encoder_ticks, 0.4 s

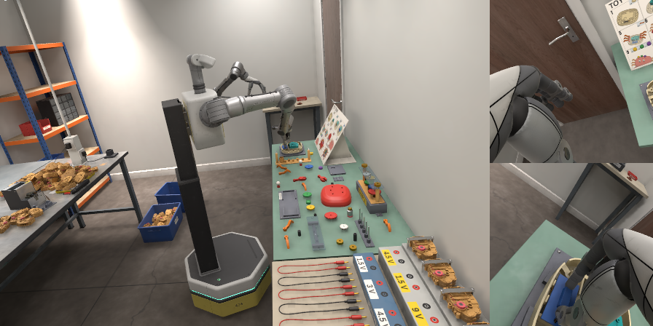R joints 94 9 -122 80 48 -7 67, 585 220 51, -4 3 -100, 35 94 2, 13, tips 15 28 134, 17 68 135, 7 48 69, -11 45 62. L joints 15 74 18 133 74 -97 40, 499 454 378, 0 0 -100, -100 0 0, 104, tips 9 10 133, 25 -112 135, 7 -113 135, -11 -113 131. Torso joints 764. Base. Camera -144 -1706 807, 20 90 -38, 95 -27 -15
3116,2150,663,2961,2598,1966,2806,13,15,28,134,17,68,135,7,48,69,-11,45,62,2213,2893,2252,3561,2885,947,2505,104,9,10,133,25,-112,135,7,-113,135,-11,-113,131,764,0,0,2048

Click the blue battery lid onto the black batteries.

3108,2148,664,2955,2595,1965,2803,0,15,38,132,18,60,133,7,48,69,-11,45,62,2214,2893,2251,3560,2885,947,2505,104,9,10,133,25,-112,135,7,-113,135,-11,-113,131,764,0,0,2048
